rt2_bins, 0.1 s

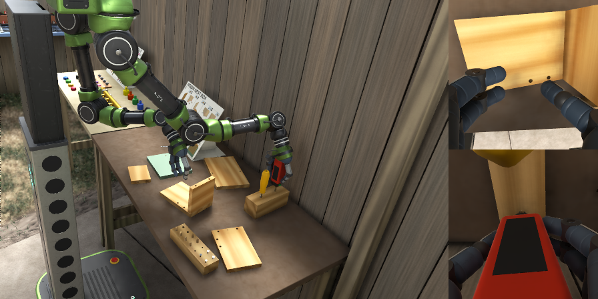R 681 -410 991, 3 1 -100, -10 100 1, 35, tips 0 -27 144, 12 25 145, -12 25 146. L 342 -206 972, 8 -21 -97, 7 -97 22, 35, tips 0 27 145, 12 -26 146, -12 -26 147. Base. Camera -261 -1284 1781, 52 70 -48, 83 -54 11

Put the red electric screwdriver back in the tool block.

0 128 128 127 128 128 128 215 128 121 134 128 133 131 128 134 132 128 128 128 128 128 128 185 128 128 128 128 128 128 128 128 128 128 128 128
